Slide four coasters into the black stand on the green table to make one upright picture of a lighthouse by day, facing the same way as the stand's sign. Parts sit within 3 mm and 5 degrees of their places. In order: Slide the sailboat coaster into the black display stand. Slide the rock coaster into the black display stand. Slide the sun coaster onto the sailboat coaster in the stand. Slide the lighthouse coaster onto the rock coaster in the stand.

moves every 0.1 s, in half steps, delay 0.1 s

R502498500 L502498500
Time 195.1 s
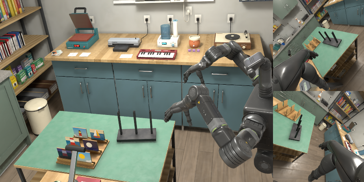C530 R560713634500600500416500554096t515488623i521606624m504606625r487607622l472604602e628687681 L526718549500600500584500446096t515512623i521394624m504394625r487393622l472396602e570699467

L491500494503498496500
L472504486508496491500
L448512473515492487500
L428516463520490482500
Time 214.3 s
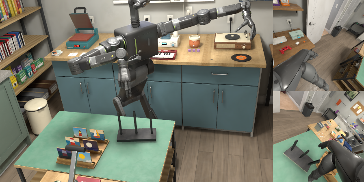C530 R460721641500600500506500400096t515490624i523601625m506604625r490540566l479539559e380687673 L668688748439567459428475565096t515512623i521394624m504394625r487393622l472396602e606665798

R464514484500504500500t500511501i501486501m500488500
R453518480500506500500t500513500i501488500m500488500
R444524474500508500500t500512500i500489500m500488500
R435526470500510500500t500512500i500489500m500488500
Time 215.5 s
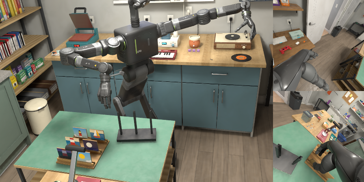C530 R425738624500600500484501401029t515524624i524567626m506568625r490540566l479539559e364677693 L668688749439567459428475565096t515512623i521394624m504394625r487393622l472396602e606665798

R440548473500514500500t500502500i500500499m500499500r500501500
R446554474500514500500i500501500
R454562478500512500500m500501500
R459564479498512500500m500501500
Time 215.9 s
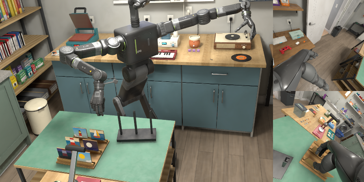C530 R415747620500600501477501403026t515526624i524568625m506567625r490541566l479539559e364676694 L668688749439567459428475565096t515512623i521394624m504394625r487393622l472396602e606665798

R465570482498510500500
R470568486500510500500
R478564489r500499500
R485554493500506500500
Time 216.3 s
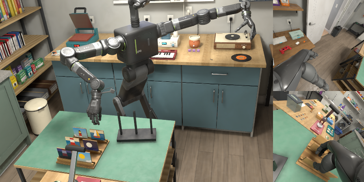C530 R409762616501600501471501404027t515526624i524568625m506568625r490540566l479539559e365678691 L667688748439567459428475565096t515512623i521394624m504394625r487393622l472396602e606665798

R491540496
R496528499
hold
R500504502
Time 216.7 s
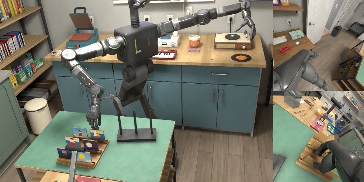C530 R408767616501600500469501405027t515526624i524568625m506568625r490540566l479539559e366680689 L668688748439567459428475565096t515512623i521394624m504394625r487393622l472396602e606665798

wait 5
R498498500
hold
hold
R500498500
hold
R500508500t500505500i500495500m500495500
R500528500500498502500
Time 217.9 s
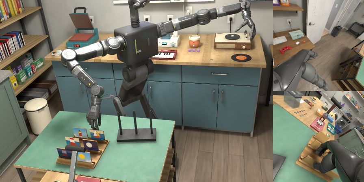C530 R408767616500600500469500405025t515527624i524567626m506567625r490540566l479539559e366680689 L668688749439567459428475565096t515512623i521394624m504394625r487393622l472396602e606665798

R500548500t500505500i500495500m500495500
R502558500t500504500i500494500m500495500
R500554500t500504500i500495500m500495500
R500542502t500504500i500494500m500495500
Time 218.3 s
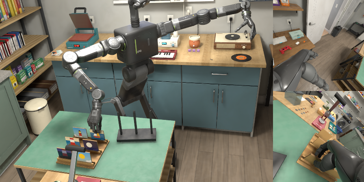C530 R409777616500600500470500405011t515533624i524559626m506560625r490540566l479539559e369684685 L668688748439567459428475565096t515512623i521394624m504394625r487393622l472396602e606665798

R500526502t500505500i500494500m500495500
Rt500505500i500494500m500495500
R500502500t500505500i500494500m500495500
Rt500502499i499498499m500499499
